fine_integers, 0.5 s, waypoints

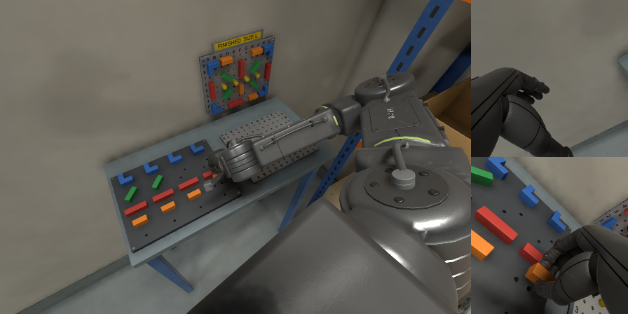R 410 -225 938, 0 0 -100, 99 -14 0, 10, tips 13 28 104, 20 51 105, 5 51 105, -8 34 49, -18 34 44. L 460 220 1209, 0 0 -100, -100 0 0, 81, tips 13 10 103, 18 -89 104, 3 -90 105, -11 -90 102, -24 -88 86. Base. Head -38 53. Camera 111 -46 1481, 47 -38 -80, -62 -78 0
40983,-22507,93765,23758,20539,10,999,1284,2800,10409,2030,5063,10501,488,5056,10486,-798,3406,4907,-1804,3420,4400,46025,22043,120866,22209,-22206,-30,8060,1264,1034,10330,1774,-8904,10425,332,-8953,10525,-1054,-9009,10211,-2367,-8787,8574,0,0,0,-6719,9238

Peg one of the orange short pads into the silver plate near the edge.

44543,-32245,95966,23760,20544,6,0,1394,4425,9806,1810,4207,10164,452,4184,10110,-896,3507,4747,-1812,3535,4241,46012,21997,120869,22221,-22213,-18,8060,1263,1034,10330,1774,-8903,10426,332,-8953,10525,-1054,-9009,10211,-2367,-8787,8574,-9,-8,0,-6719,9236
